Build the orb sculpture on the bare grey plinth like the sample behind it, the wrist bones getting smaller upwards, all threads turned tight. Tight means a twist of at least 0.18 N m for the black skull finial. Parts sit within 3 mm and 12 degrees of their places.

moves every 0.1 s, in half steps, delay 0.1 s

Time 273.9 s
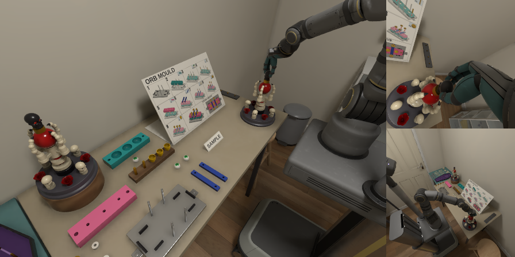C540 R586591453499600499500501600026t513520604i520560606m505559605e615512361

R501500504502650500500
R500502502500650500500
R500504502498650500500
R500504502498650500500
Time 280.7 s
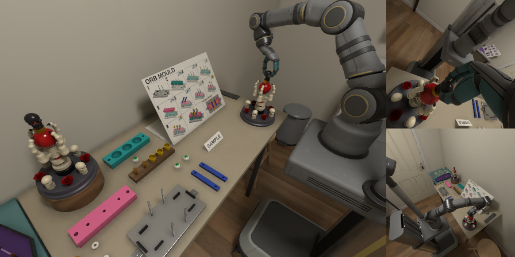C540 R585591454500600500545500411026t513520604i520559605m505558605e612530412

R500498500500516500500
R502498500500538500500t501510498
R502500500500574502500t500508498i499494498m500498499
R502500502500608500500t501508498
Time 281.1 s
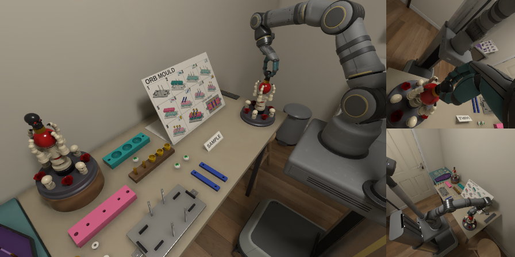C540 R585591454500600500535500406025t512520604i520558606m505557605e612530412

R500500502500632500500
R500498502498644500500i499495499
R500498502498648502500
R502498502498650502500
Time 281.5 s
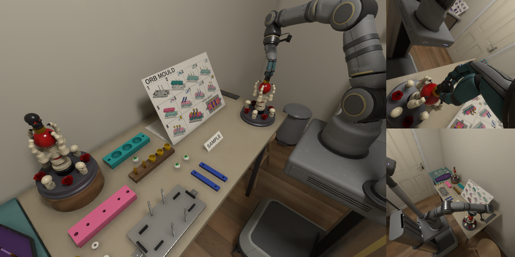C540 R586591454500600500468500405025t512520604i520558605m505558604e618527411

R502498502500652500500
R502498502500652500500
R502498502500652500500
R502498502500652500500t503510498i499494499m500497500
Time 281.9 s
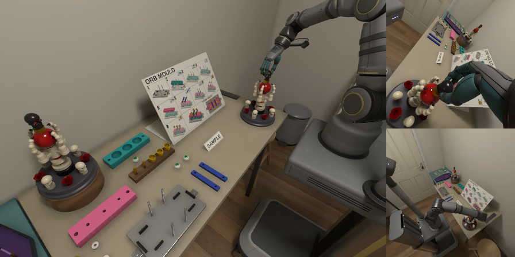C540 R586591454500600500409500459025t512520604i520558605m505558604e624518399

R502498500500650500500t503511498i499493499m500496500
R502500500500650500500t503512497m500496499
R502500500500642502500t502512497i499492498
R502500500500632502500
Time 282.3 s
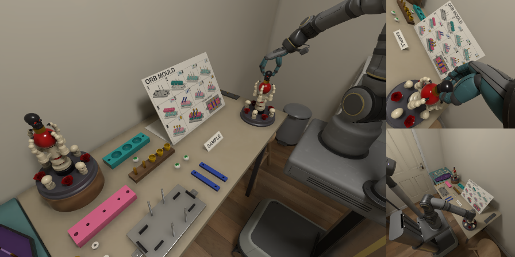C540 R586591454501600500408501538025t513521604i521558606m505557605e626511381

R502500500500620502500
R500498500502608500500e481500440
R498498500502602500500
R498498502502598500500e443506460
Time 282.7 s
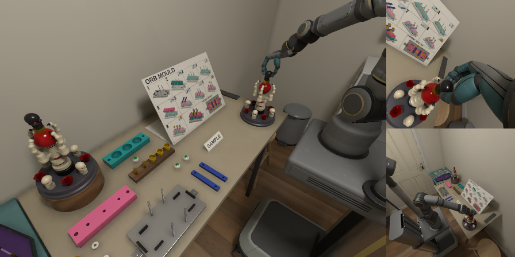C540 R586591454500600499450501587024t513521604i521559606m505558605e627510368

R498498502502600500500
R498498502500612500500
R498498502500626500500t502507499i498493498m500497499e399524489
R498496502502640500500
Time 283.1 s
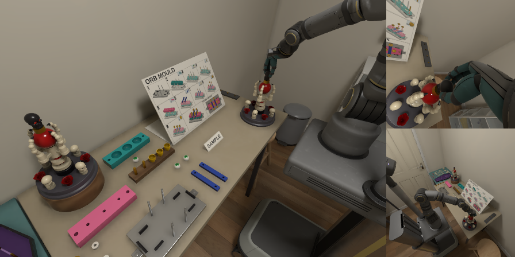C540 R586591453500600499503501600025t513521604i521559606m505558605e617511362

R498498502502648500500t502509498m500496499
R498502500500650500500t502512497
R496506501500652500500t502514497
R496506503498652500500m500499500
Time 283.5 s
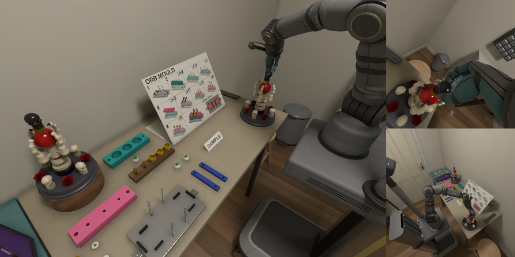C540 R586591454500600501573499569024t512520605i520557605m505555604e597518362

R496504503498652502500e404590598
R496504503498652502500t504513497
R498504502498650502500
R499504504498636502500m500498499e483564614
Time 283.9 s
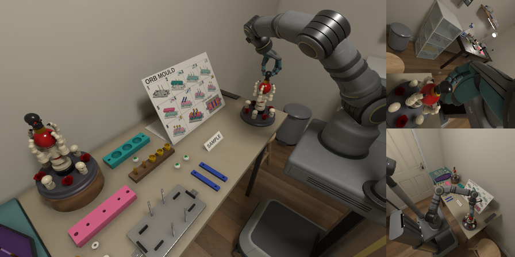C540 R586591454500600501600500493024t511520604i520557605m505556604e580532375

R499504504498616502500
R501502504498582502500
hold
hold
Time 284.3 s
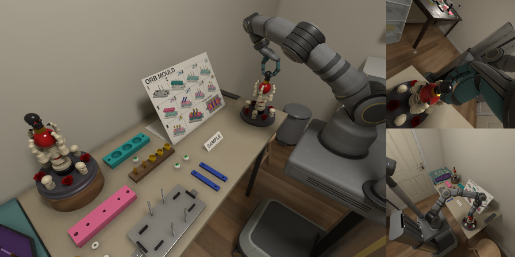C540 R585591454501600500578499438024t511520604i520557605m505556604e578541391

R500502502
hold
Rt506513497
Rt504508499i500497500m500499500
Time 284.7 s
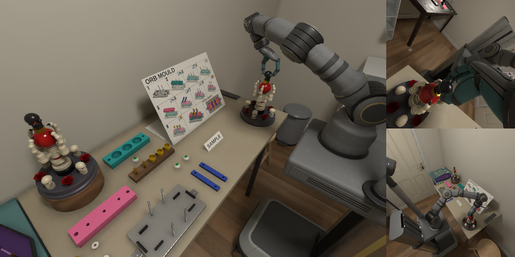C540 R585591454501600500575499434024t511520604i520557605m505556604e578542393

Rt501501500i500499500m500499500
R500502502500496502500t500499500i500501500m500501500
R500502502500494502500t500499500i500502500m500502500
R498500502500492502500t500499500i500503500m500503500
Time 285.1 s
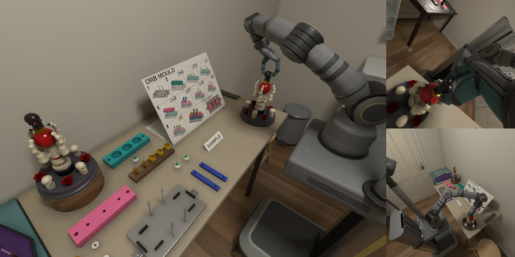C540 R586591454501600499575499434026t511518605i520558605m505556604e578542393

R498498502500488502500t500498500i500503500m500503500
R500498502500480500500t501493499i500507500m500507500
R500498500500462500500t501494500m500507501
R500498500502438500500m500506501e498472450
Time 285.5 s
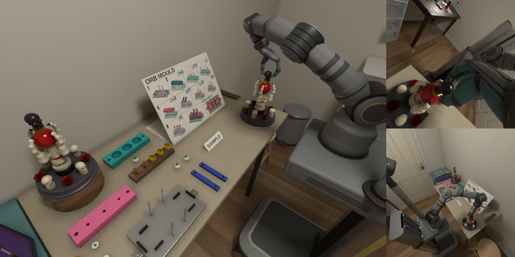C540 R586592454500600499580499440035t511514604i520563605m505562604e578542392

R500498500502404502500t501499500
R502498498502378502500t501500500i500501500
R502498498500360500500e535428387
R502498498500352498500
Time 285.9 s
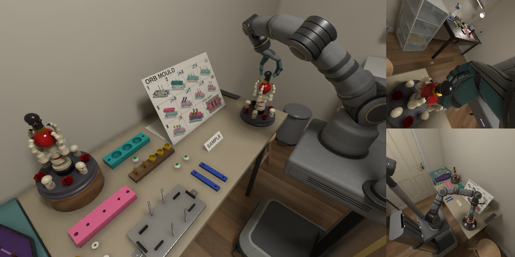C540 R586591454499600500599501485041t512512604i520566605m505566605e578536382

R502500500500350498500
R502500502500350500500e613410422
R502500502502350500500
R502500502502352500500
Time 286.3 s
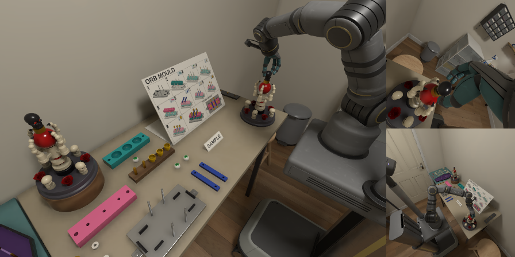C540 R586591454500600500579500561042t512512604i520566605m505566605e589523365

R500504500500356500500
R500508500500362500500
R498510500500374498500
R500508502500388500500
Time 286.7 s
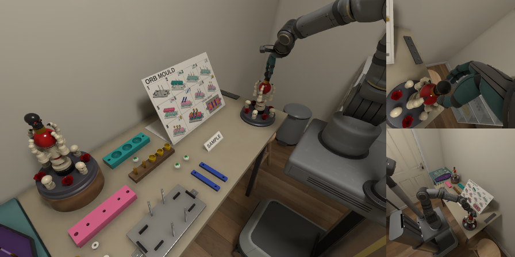C540 R586591454499600500513501599042t512512604i520566605m505566605e612512362

R501504504502398500500
R503502504502402500500
R503500506502400500500
R501498506502396500500
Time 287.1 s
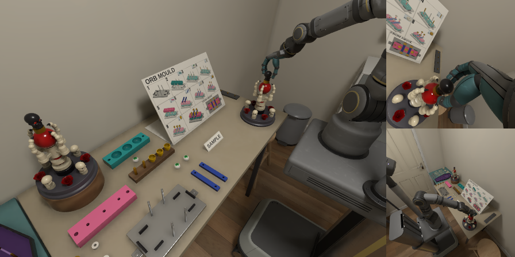C540 R586592453500600499458501591042t512512604i520566605m505566605e624510365

R499498506502386502500
R497496507502372502500
R497496507503360504500
R499498506503352504500
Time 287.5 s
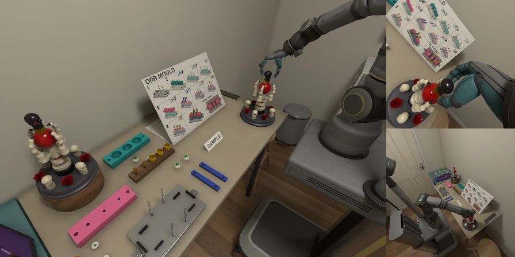C540 R586592454501600499413501550042t512512604i520566605m505566605e627510374

R499500504503350504500
R500500502502350502500
R498500500500350500500
R498500500500350500500
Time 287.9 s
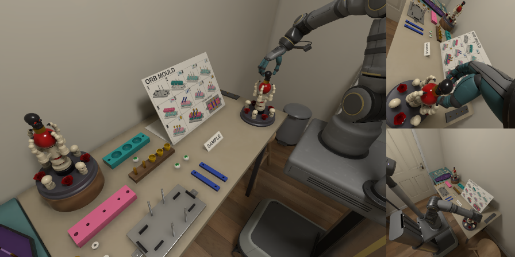C540 R586591454500600500404500471042t512512604i520566605m505566605e625514392

R498500500498350500500
R498500500498352500500
R500500498500352500500
R500500498500352500500
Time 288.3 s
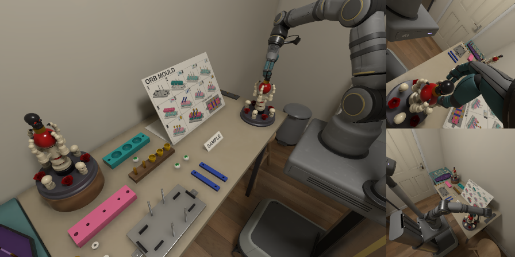C540 R586591454500600500455500411042t512512604i520566605m505566605e621523407

R498498498500360500500
R498498498500376500500
R498498500500404498500
R500498500500440498500
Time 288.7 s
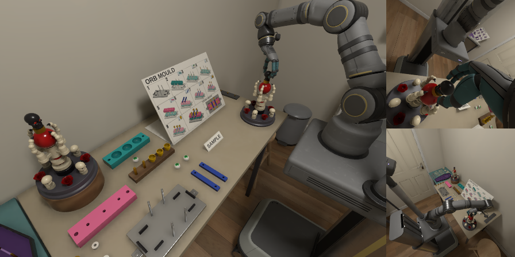C540 R586591454499600500527500404042t512512604i520566605m505566605e614529412

hold
R500500500
hold
hold
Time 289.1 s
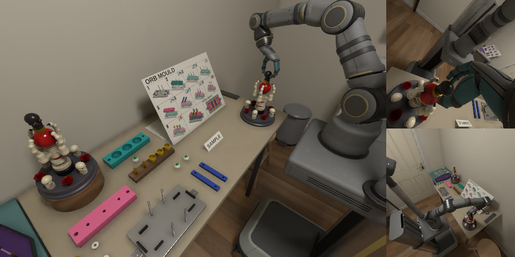C540 R586591454500600500545500411042t512512604i520566605m505566605e612530412

Rt500503500i500498500m500498500
Rt500508500i500493500m500493500
Rt500512500i500488500m500488500
Rt500511500i500489500m500489500
Rt500503500i500499500m500499500
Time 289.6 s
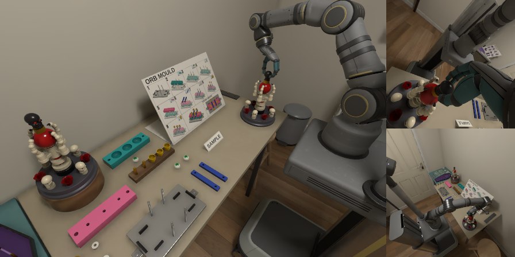C540 R586591454500600500545500411029t513518604i520560605m505560605e612530412

Rt501506498i499500499m500499498
Rt501511497i499497499m500497498
hold
R500498500500502500500t501511498i499495499m500494499
R500498500500520500500i499494499
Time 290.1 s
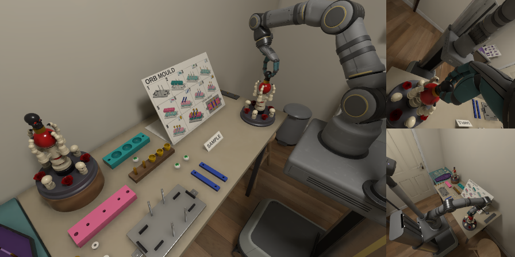C540 R586591454500600500545500411023t513522604i520557605m505558605e612530412

R500500500500544500500
R500500502500582500500t501511497m500494498
R500500502500614500500
R500500502500636502500
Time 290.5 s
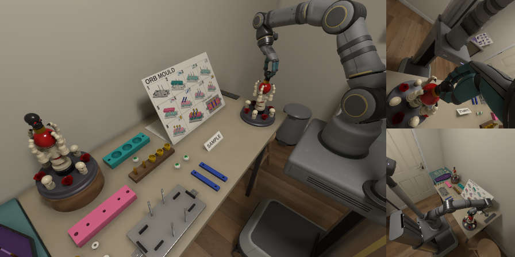C540 R586591454500600500521500402023t513522604i520557605m505557605e614530412

R500500502500646502500
R500500502498650502500
R503500504498652500500
R503500504498652500500
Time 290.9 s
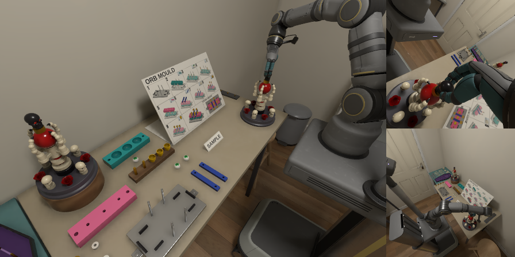C540 R586591454500600500446500416023t513522604i520557605m505557605e621524408

R502500502498652500500
R502500502500652500500
R502500502500652500500
R502500502500652500500
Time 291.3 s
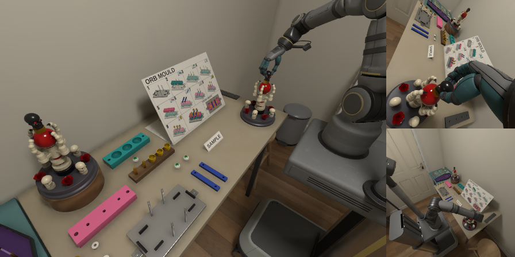C540 R586591454500600500402500483023t513522604i520557605m505557605e625515394

R504500501500650500500
R504500501500640500500
R504500499500628500500
R502500500500616500500
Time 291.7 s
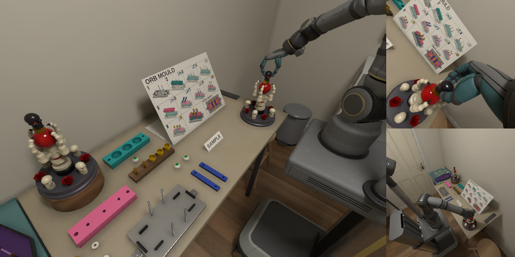C540 R586592454501600499419501558023t513522604i520557605m505557605e627510376

R500500502502606502500e477500445
R500500502502600502500
R500500502502598500500
R500500500500602500500e433510472
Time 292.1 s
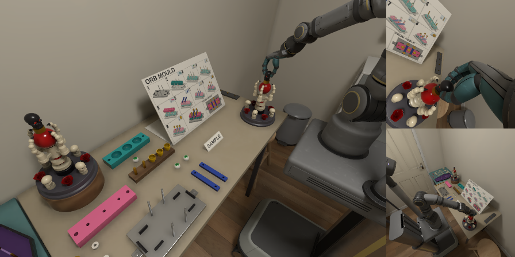C540 R586592454499600499464500593023t513523604i520558605m506558605e625510366

R500500502500614498500
R500498502502628500500e398524491
R500498502502642500500
R500498502502648500500
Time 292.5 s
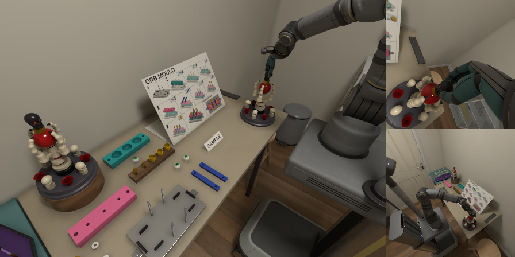C540 R586591454500600500525501597023t513522604i520557605m506557605e613512362

R500502500500652500500
R498502500498652500500
R498504500498652500500
R498502500498652500500
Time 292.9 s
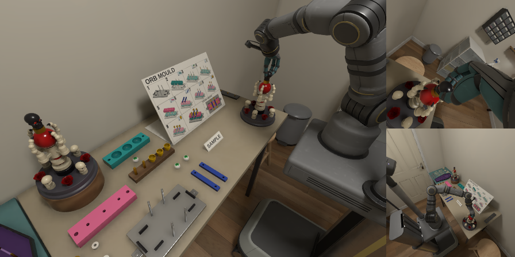C540 R586591454500600501587499548022t513521604i520556605m505556605e591522365

R498502500498650502500e436584613
R498502500498648502500
R498502502498632502500
R498500502498612502500
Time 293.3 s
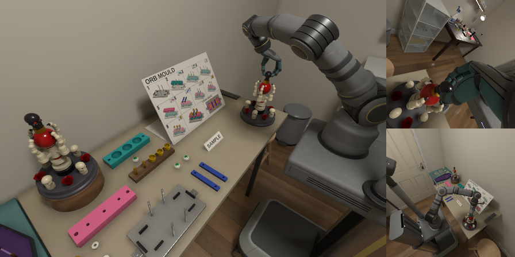C540 R586592454500600501595500470022t512521604i520556605m505556605e578535381

R498500502498574502500
hold
hold
R498500500500504502500
